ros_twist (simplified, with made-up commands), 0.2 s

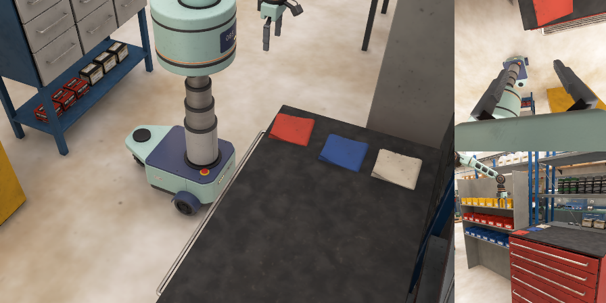R 473 -355 1251, 0 0 -100, 0 -100 0, 80. Camera 918 -1555 2025, -32 64 -70, 90 44 -1

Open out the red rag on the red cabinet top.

twist: {linear: {x: 0.002, y: 0.000, z: -0.007}, angular: {x: 0.00, y: 0.00, z: 0.00}}
gripper: {position: 0.080}
